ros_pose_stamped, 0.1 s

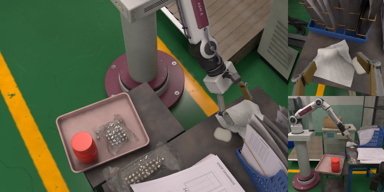R 40 728 82, -20 57 -80, 94 33 0, 110. Camera 613 1122 1233, -25 -46 -85, -84 54 -5
pose: {position: {x: 0.0396, y: 0.7279, z: 0.0817}, orientation: {x: -0.549, y: -0.773, z: -0.184, w: 0.260}}
gripper: {position: 0.1105}

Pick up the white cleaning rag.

pose: {position: {x: 0.0187, y: 0.7383, z: 0.0567}, orientation: {x: -0.531, y: -0.784, z: -0.182, w: 0.266}}
